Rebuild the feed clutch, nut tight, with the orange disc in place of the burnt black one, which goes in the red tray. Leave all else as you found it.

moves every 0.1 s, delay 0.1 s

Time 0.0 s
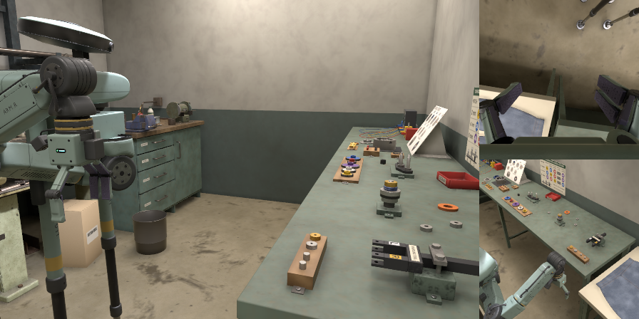C512 R426557408500600500517500599120e353537441

hold
B501501500
B502503500
B504505499
B506508498
B508511498
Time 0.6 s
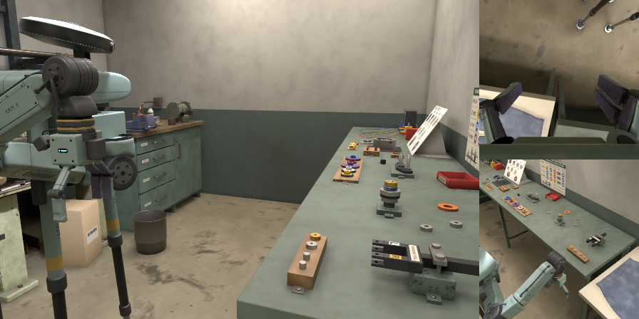C512 R427557409500600500517500599120e354537442

B510515498
B512518497
B514520497
B516522496
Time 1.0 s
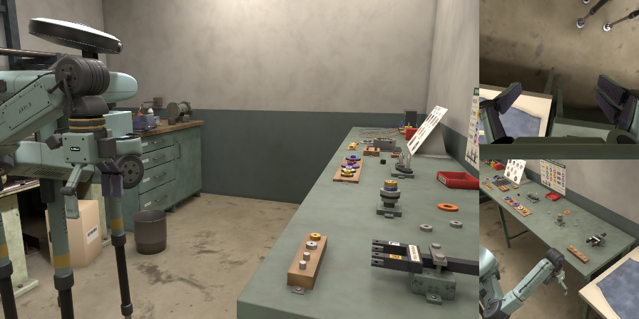C512 R432557414500600500518500598120e360537449

B518524496
B520526495
B521529495
B523532495
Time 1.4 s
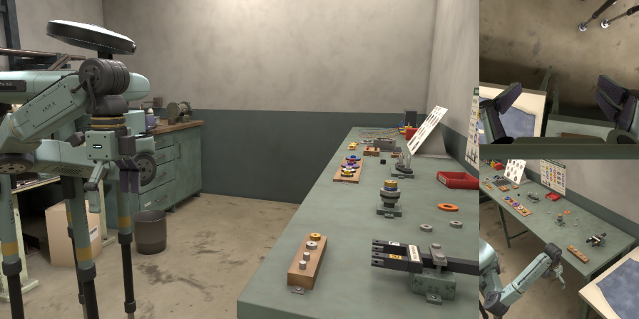C512 R440557421500600500519500598120e369537458

B525534495
B526536494
B527538494
B528539494
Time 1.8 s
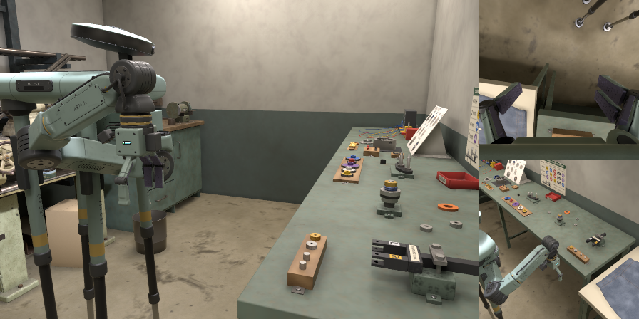C512 R451557432500600500521500598120e381537470

B530541493
B531541493
B531543493
B533545492
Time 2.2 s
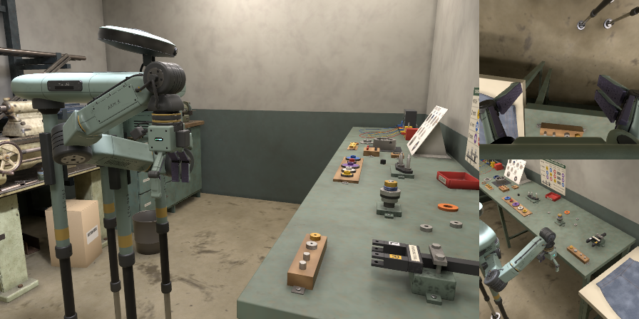C512 R463557443500600500522500598120e391537480

B533546492
B534546492
B534547492
B535548492
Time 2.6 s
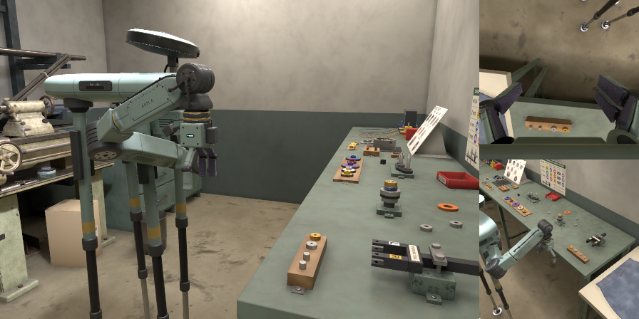C512 R479557458500600500525500597120e411537499

B535548492
B535548492
B534547492
B535548492
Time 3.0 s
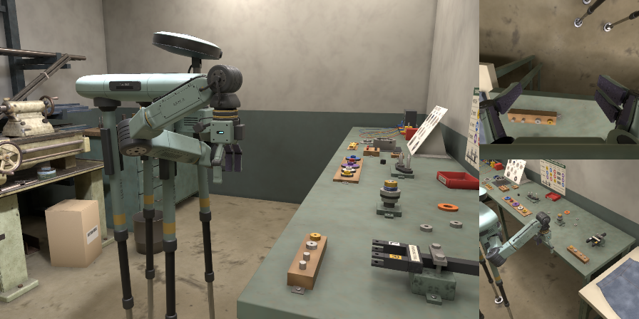C512 R496557472500600500527500596120e428537515

B535548492
B534547493
B533546493
B532544493
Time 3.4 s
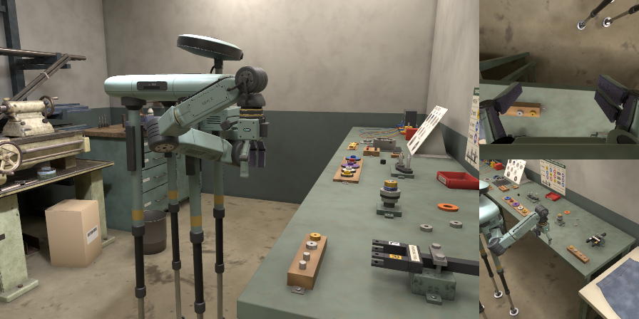C512 R510557484500600500529500596120e442537526

B532544492
B531542493
B530541493
B530540493
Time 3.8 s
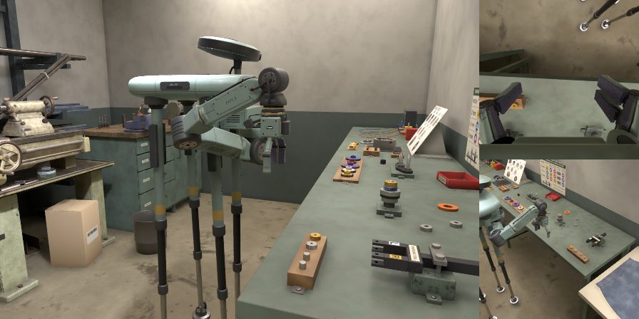C512 R526557497500600500531500595120e458537540

B528538494
B526537494
B525535494
B524533494
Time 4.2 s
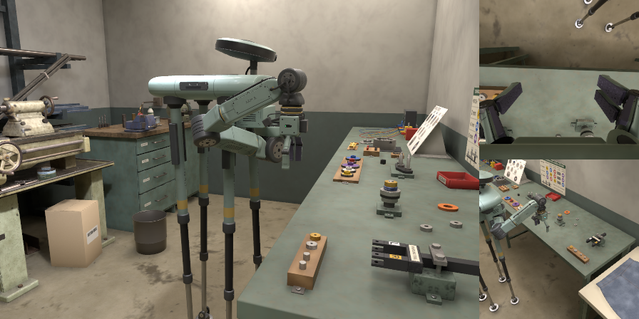C512 R539557507500600500533500595120e472537552

B522530495
B520527496
B518525496
B516523496
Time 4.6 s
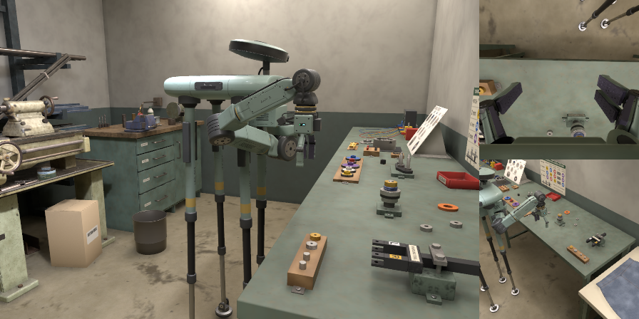C512 R551557515500600500534500594120e484537561

B514521496
B513517497
B511514498
B509512498
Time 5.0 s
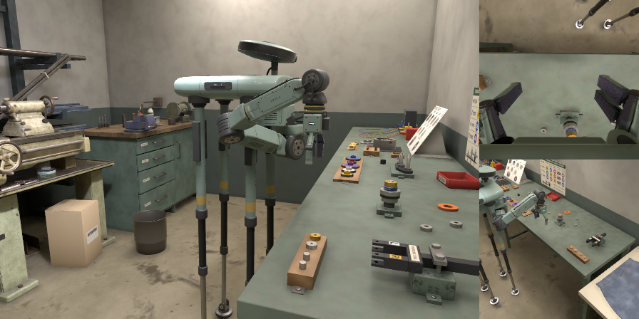C512 R559557521500600500535500594120e494537568

B507510499
B505507499
hold
hold
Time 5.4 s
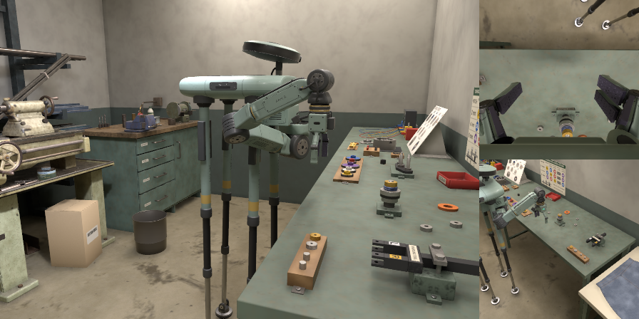C512 R562557523500600500535500594120e497537570

hold
hold
hold
R507500498500520500460
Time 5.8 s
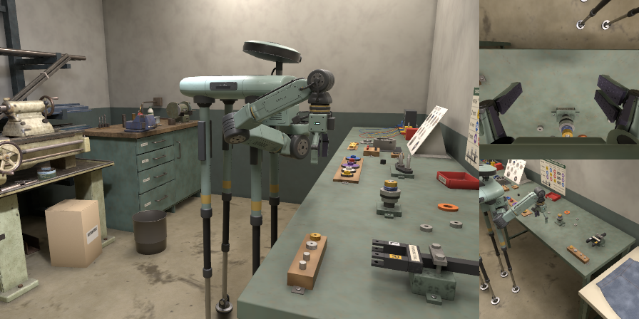C512 R562557523500600500535500594120e496537570

R515501496500540500460e507477504
R528501493500550500460e516476496
R538502491500550500460e525484485
R546503489500551500460e532492476
